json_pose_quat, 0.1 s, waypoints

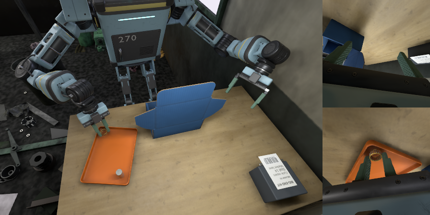R 508 -267 877, 35 13 -93, -35 94 0, 28. L 602 334 998, 24 -53 -81, 91 41 0, 110. Base. Camera 907 -151 1483, -58 22 -78, 33 95 3
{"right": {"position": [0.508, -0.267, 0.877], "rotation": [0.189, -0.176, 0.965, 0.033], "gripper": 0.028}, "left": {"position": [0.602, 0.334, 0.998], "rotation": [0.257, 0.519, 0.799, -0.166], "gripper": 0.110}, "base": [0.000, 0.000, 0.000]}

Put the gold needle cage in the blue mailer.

{"right": {"position": [0.508, -0.251, 0.902], "rotation": [0.190, -0.173, 0.966, 0.033], "gripper": 0.018}, "left": {"position": [0.602, 0.335, 0.999], "rotation": [0.257, 0.518, 0.799, -0.168]}}
